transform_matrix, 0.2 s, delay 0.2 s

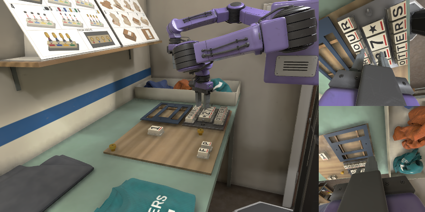R 592 -215 243, -1 5 -100, 2 -100 -5, 0. L 396 -72 79, 0 -4 -100, -89 46 -2, 42. Base. Camera 118 952 452, 43 -84 -33, -90 -44 -5
right matrix: 1.000 0.021 -0.008 0.592 0.021 -0.999 0.048 -0.215 -0.007 -0.048 -0.999 0.243; gripper: 0.000
left matrix: -0.465 -0.885 -0.002 0.396 -0.885 0.464 -0.038 -0.072 0.035 -0.016 -0.999 0.079; gripper: 0.042
base: 0.000 0.000 0.000

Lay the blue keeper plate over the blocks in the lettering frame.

right matrix: 0.999 0.036 0.000 0.589 0.036 -0.996 0.087 -0.215 0.003 -0.087 -0.996 0.149
left matrix: -0.882 -0.472 0.001 0.496 -0.471 0.879 -0.071 0.021 0.032 -0.063 -0.997 0.079
